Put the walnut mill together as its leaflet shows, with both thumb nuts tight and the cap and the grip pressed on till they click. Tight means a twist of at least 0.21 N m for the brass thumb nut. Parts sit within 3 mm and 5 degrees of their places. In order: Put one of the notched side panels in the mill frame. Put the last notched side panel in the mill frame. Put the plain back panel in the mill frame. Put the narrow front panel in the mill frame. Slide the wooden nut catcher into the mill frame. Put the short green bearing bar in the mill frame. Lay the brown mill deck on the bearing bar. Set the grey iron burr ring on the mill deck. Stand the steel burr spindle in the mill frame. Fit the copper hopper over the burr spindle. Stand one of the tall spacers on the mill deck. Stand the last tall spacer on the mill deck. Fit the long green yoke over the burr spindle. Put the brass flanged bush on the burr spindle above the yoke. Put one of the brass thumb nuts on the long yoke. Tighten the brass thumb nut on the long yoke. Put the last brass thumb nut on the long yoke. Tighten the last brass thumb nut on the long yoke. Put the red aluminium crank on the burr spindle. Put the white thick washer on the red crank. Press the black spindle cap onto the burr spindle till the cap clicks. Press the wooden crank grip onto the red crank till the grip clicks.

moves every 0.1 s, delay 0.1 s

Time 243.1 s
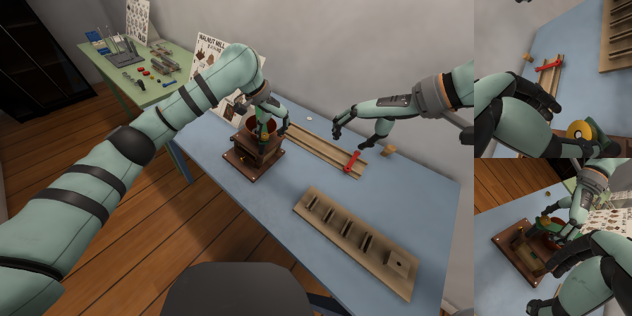C553 R563561309501600500423501564038t512514604i518564605m504564605e634543250 L528581335499600500400499502051t530500603i518437606m503436605e447561303 E500543

L508499483t492470498
L497499485t490478498
L486498491t489502501
L480498497t489511503
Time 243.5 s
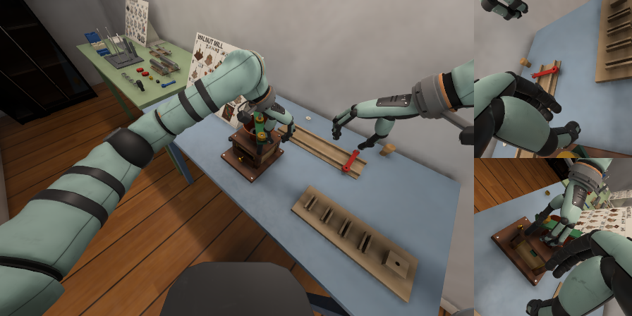C553 R563562309500600500423500564038t512514604i518564605m504564605e632543250 L528581328499600500400499501022t523471602i518437606m503436605e443562303 E500543

L482498505t491514503
L487498511
L490499509t493508500
L492500504t492505500e498505499
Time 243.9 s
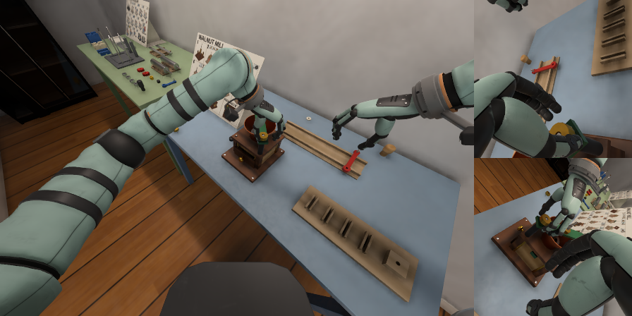C553 R563561309500600500423500564038t512514604i518564605m504564605e633543251 L522581331500600500400500501035t517484605i518437606m503436605e439563303 E500543

L494500501e499505499
Lt499500500
Lt502498500
hold
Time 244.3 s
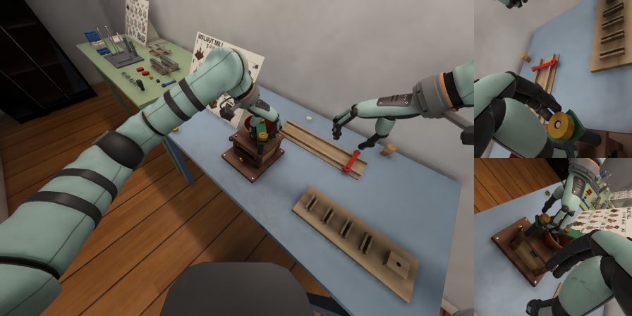C553 R563561309500600500423500564038t512514604i518564605m504564605e633542250 L520581332500600500400500501038t511487605i518437606m503436605e438564302 E500543

L501498500
L507498506
L514497511
L518497507
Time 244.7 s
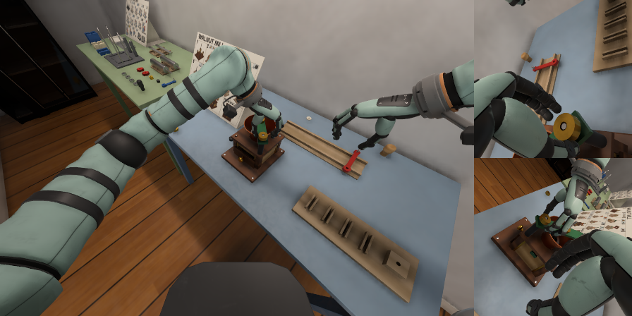C553 R563561309500600500423500564038t512514604i518564605m504564605e633542250 L523581334499600499400499501037t513486605i518437606m503436605e440563303 E500543

L518498500
L515498491
L510498484t503494500
L502498480t507493500
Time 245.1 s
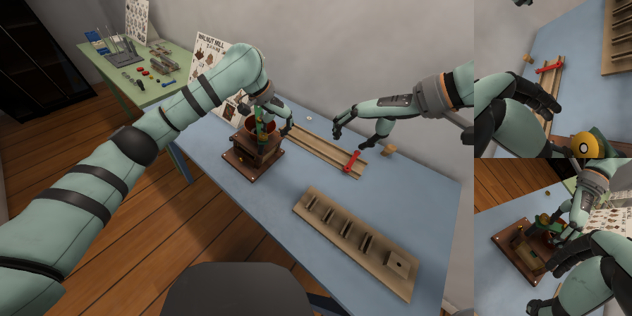C554 R563561309500600500423500564038t512514604i518564605m504564605e633542250 L529580333499600500400499501039t505488604i518437606m503436605e447561302 E500543

L493498479t512495500
L484499486t513501501
L479499496t509506501
L482499507t503506501
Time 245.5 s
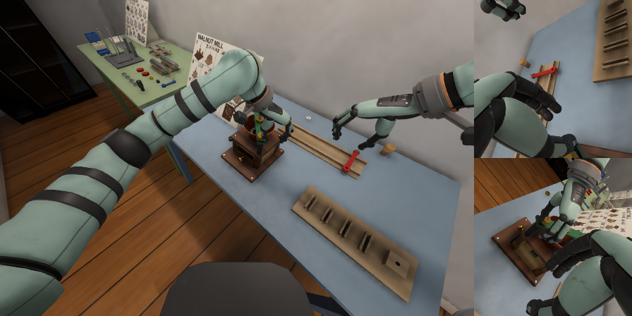C553 R563561309500600500423500564038t512514604i518564605m504564605e632542250 L526580328499600500400499501030t516479604i518437606m503436605e442563303 E500543

L489500514t499505501
L499500516t496503500
L507499515t493502500
L513499508t491498500
